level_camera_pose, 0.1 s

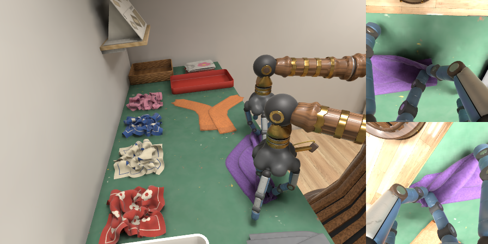R 261 602 846, 0 100 0, -99 0 10, 0, tips 0 -11 177, 116 0 177, 1 6 180, -116 0 177. L 215 603 535, 0 100 0, 78 0 -63, 0, tips 0 12 177, 115 0 177, 2 -5 180, -116 0 177. Base. Camera 644, -5 52 85, 99 10 0
R565650462500600500401500510000t500500500i500500500m500500500r500500500 L554651384500600500578500437000t500500500i500500500m500500500r500500500 B500500500

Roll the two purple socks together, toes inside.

R562646462500600501400500506000t500527481m499458463 L551646385500600500582500443000t500475482m498543463
